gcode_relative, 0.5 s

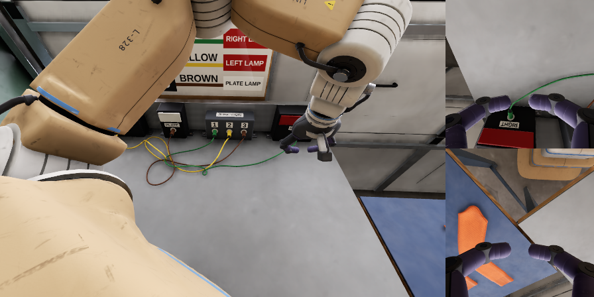R 283 -223 180, 17 0 -99, 0 100 0, 20, tips 0 -18 130, 0 18 130. L 475 129 134, 29 9 -95, -64 76 -12, 20, tips 0 19 130, 0 -18 130. Base. Head 44 45. Camera 89 55 480, 51 49 -71, 69 -72 0

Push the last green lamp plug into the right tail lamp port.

M2
